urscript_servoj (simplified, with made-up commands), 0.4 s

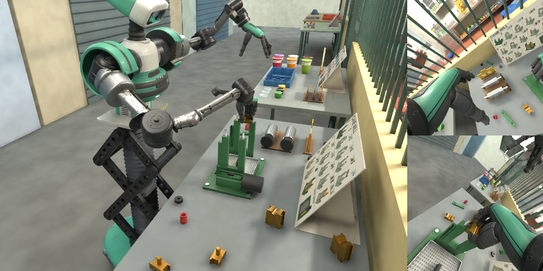R joints 62 25 -60 92 94 -66 -44, 441 73 215, -1 23 -97, -12 97 23, 24, tips 15 29 124, 21 68 125, 4 67 125, -12 65 121, -27 65 109. L joints 86 77 -48 122 80 -95 45, 423 300 425, -1 -1 -100, -100 -8 1, 96, tips 15 12 123, 21 -106 124, 4 -106 125, -13 -107 122, -28 -104 102. Torso joints 317. Base. Camera 708 -1060 706, -32 84 -44, 93 36 -1
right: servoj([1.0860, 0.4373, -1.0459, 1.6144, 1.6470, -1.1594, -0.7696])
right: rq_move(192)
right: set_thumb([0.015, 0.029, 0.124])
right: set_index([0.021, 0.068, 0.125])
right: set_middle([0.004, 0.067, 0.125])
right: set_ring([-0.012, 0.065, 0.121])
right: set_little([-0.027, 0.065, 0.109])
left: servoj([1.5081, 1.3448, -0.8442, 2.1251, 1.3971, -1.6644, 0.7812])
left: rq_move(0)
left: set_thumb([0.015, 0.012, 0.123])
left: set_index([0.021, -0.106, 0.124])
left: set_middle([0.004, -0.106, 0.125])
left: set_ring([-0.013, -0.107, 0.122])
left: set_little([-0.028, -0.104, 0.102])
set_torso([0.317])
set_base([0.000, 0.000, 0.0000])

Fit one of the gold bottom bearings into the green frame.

right: servoj([1.1730, 0.3687, -1.1201, 1.5639, 1.5702, -1.2393, -0.6723])
right: rq_move(232)
right: set_thumb([0.016, 0.049, 0.117])
right: set_index([0.021, 0.056, 0.121])
right: set_middle([0.005, 0.061, 0.123])
right: set_ring([-0.012, 0.062, 0.120])
left: servoj([1.5071, 1.3471, -0.8442, 2.1247, 1.3979, -1.6623, 0.7797])
